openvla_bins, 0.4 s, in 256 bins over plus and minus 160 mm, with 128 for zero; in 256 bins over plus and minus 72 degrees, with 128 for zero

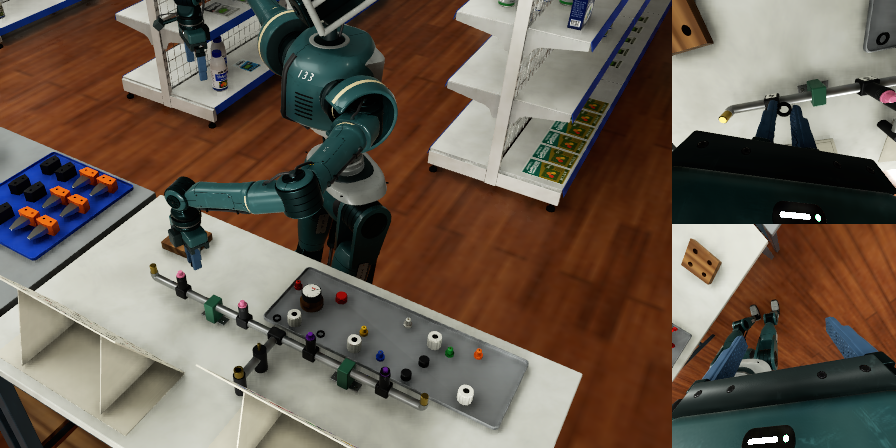R -391 -442 1913, -1 76 65, -44 -59 68, 110. L -345 90 1663, 0 76 65, 57 53 -62, 20. Base. Camera 2127, 1 -76 -65

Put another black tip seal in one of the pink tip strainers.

128 128 128 128 128 128 255 111 129 130 128 128 128 37 128 128 128
